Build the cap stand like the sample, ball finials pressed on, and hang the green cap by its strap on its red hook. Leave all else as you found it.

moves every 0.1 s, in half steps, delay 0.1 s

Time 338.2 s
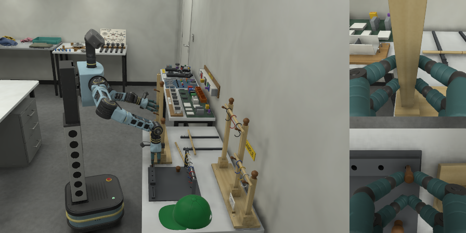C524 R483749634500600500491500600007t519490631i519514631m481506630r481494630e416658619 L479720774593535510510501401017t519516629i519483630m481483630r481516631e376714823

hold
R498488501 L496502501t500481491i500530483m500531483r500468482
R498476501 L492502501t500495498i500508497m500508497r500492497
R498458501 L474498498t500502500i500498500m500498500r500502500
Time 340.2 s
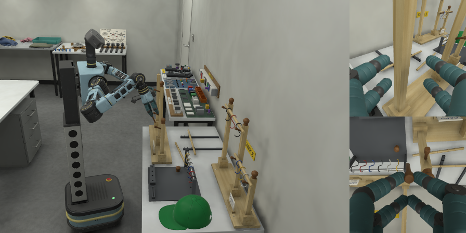C524 R479672647543590500495502600007t519490631i519514631m481506630r481494630e397663616 L467695782574518435435493424046t518531631i519469631m481469631r481531631e365672861

R479412569503498478500 L524454540497536492500
R476408582502498476500 L529452541499540492500
R473410598504498473500 L533450541500546494500
R473414611504498473500 L536452538502548493500
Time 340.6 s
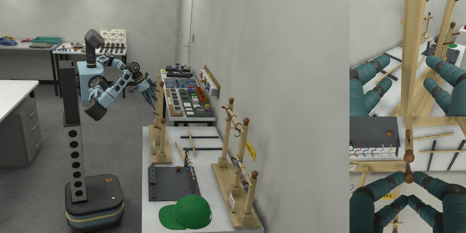C524 R476657658554584501495502600007t519490631i519514631m481506630r481494630e403660616 L472688788560513421421496439046t518531631i519469631m481469631r481531631e373654862

R470422620504498473500 L537456527502550495500e584456462
R469432625504498475500 L537462515505548496500
R467444630502498476500 L531472498505548496500
R466454634502496476500e594422552 L522484478506548498500
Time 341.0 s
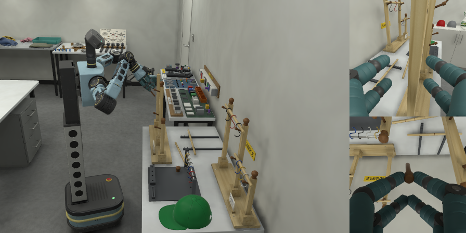C524 R472644678566575502495502600007t519490631i519514631m481506630r481494630e415652619 L478681792536514408407499464046t518531631i519469631m481469631r481531631e386646857

R465464639503496478500e592414565 L512500454506544500500
R467472643505496477500 L506508432506534500500
R465482643504496480500 L503512423504522499500
R465490645504496480500e569398607 L502512427502512499500
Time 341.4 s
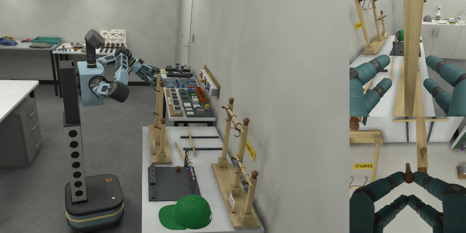C524 R468638701575566504494502600007t519490631i519514631m481506630r481494630e431638629 L480681785513517402401500487046t518531631i519469631m481469631r481531631e399646848

R464498648504496482500e544388614 L501508447
R466504647504496482500e516380615 L500506470
R466510647504496482500e496380624
R467514645502496482500e487394635
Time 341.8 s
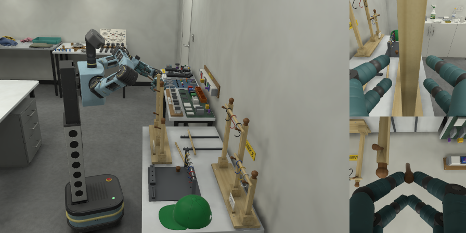C524 R463638725582557506493501600007t519490631i519514631m481506630r481494630e440620647 L481683776509517402400500490046t518531631i519469631m481469631r481531631e404647843

R467520643503496484500e476406644
R469526642504496486500e476428650
R470530641504496486500e478450656
R470532639504496486500e478472658 L497498499
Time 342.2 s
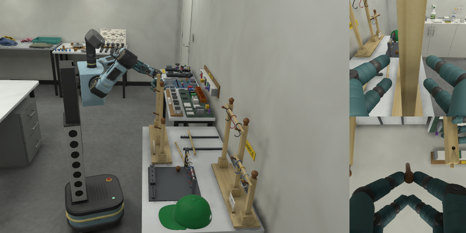C524 R458641748587549507492501600007t519490631i519514631m481506630r481494630e437603671 L481683776510517402400500490046t518531631i519469631m481469631r481531631e404647843

R472530626502496487500
R477526605502496489500
R482520572
R490510539
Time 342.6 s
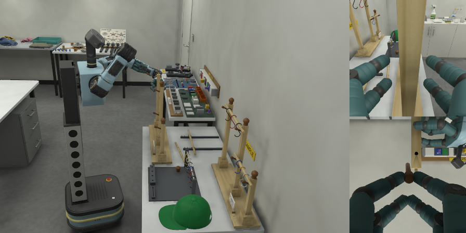C524 R454645769590543508491501600007t519490631i519514631m481506630r481494630e434600695 L480683776510517402400500490046t518531631i519469631m481469631r481531631e404647843

hold
hold
hold
hold
